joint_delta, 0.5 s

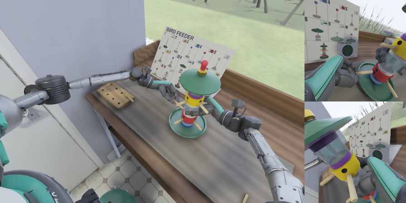R joints 93 21 -128 52 24 53 144, 581 -2 1074, -45 80 -40, 87 49 0, 44, tips 16 15 125, 24 72 125, 7 76 124, -10 43 56, -22 42 50. L joints 60 39 -66 66 119 -39 4, 608 97 1013, -16 -79 -59, -98 19 2, 0, tips 21 -42 124, 20 -64 127, 6 -44 74, -10 -40 67, -21 -39 60. Torso joints 366. Base. Camera 200 -159 1538, 48 47 -74, 69 -73 -1

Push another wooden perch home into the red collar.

R499499500499500500500485t500519497i499492498m499491497r500499501l500500500 L513468506453507449464500t500497499i500504499m500500499r500500500l501500499 B500500500
